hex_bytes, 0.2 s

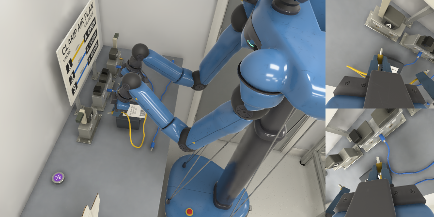R -107 962 933, -33 94 -1, 54 20 82, 14. L -128 959 766, -32 94 8, -12 -13 98, 15. Base. Camera 1109, 6 77 64, 100 -8 0

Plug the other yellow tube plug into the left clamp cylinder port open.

8897B68BD8187CC664FFF8EA9109367757F49B7FF8800800800
